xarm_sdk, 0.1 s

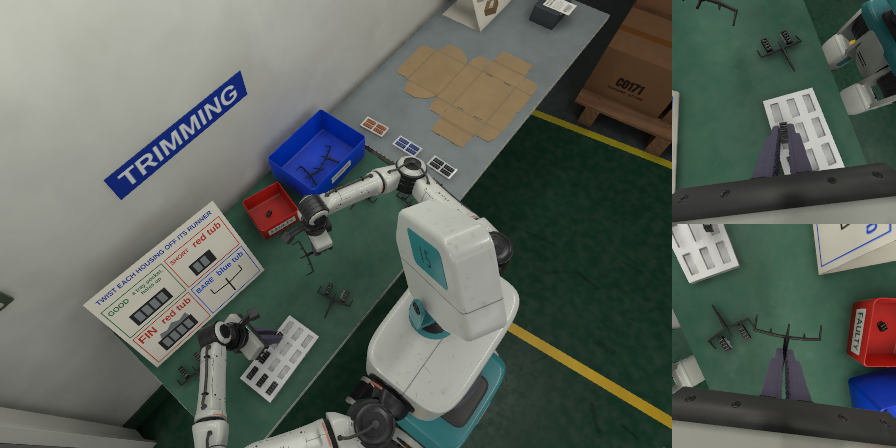R 470 -55 908, 6 0 -100, 91 -41 5, 6. L 407 210 851, -17 -43 -89, -98 12 13, 13. Base. Camera 22 319 2141, 33 -34 -88, -77 -63 -4
right.set_servo_cartesian([469.6, -55.3, 908.3, 177.0, -1.3, 66.0])
right.set_gripper_position(38)
left.set_servo_cartesian([406.7, 210.5, 851.1, 171.5, -26.1, -93.4])
left.set_gripper_position(85)
base.move(0.0, 0.0, 0.0)

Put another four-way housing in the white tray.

right.set_servo_cartesian([501.4, -92.0, 926.3, 175.2, -1.4, 66.0])
right.set_gripper_position(0)
left.set_servo_cartesian([381.2, 248.0, 846.1, 176.2, -26.8, -89.5])
left.set_gripper_position(0)
